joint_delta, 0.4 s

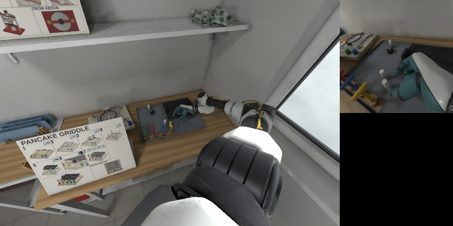R joints -17 70 73 142 -38 -24, 384 -517 929, 26 70 -67, 94 -35 0, 21, tips 15 22 124, 15 72 125, 6 44 74, -10 40 66, -21 39 60. Torso joints 452. Base. Head -49 46. Camera 43 -67 1556, 46 -52 -72, -75 -66 0

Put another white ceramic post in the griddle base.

R512474512454510523499t500500500i500499500m500500500r500500500l500500500 B500500500
